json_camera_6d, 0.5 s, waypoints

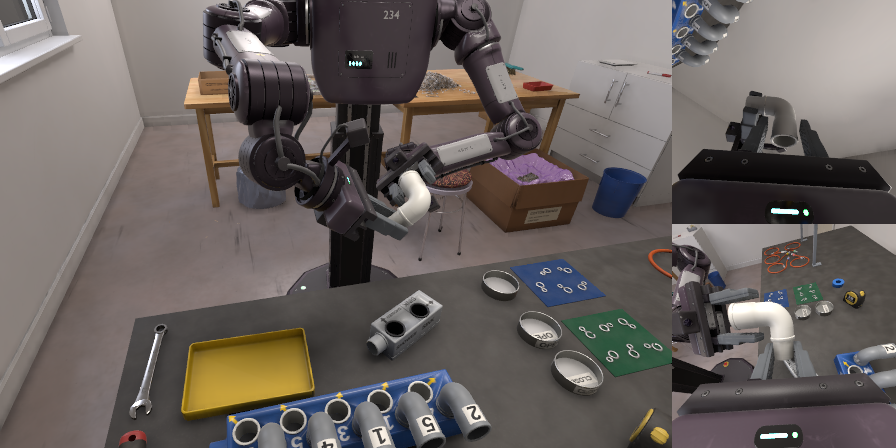R 85 -1 570, 78 37 51, 20 62 -76, 27. L 118 -55 588, -10 34 -93, 74 -61 -30, 45. Camera 543, 2 -84 -55
{"right": {"position": [0.085, -0.001, 0.570], "rotation": [0.594, -0.689, -0.414, 0.198, 0.625, -0.755], "gripper": 0.027}, "left": {"position": [0.118, -0.055, 0.588], "rotation": [0.668, 0.719, 0.192, 0.738, -0.605, -0.299], "gripper": 0.045}}

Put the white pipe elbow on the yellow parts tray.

{"right": {"position": [0.081, 0.004, 0.563], "rotation": [0.606, -0.677, -0.418, 0.183, 0.630, -0.755], "gripper": 0.000}, "left": {"position": [0.120, -0.062, 0.607], "rotation": [0.668, 0.719, 0.192, 0.738, -0.605, -0.299], "gripper": 0.045}}
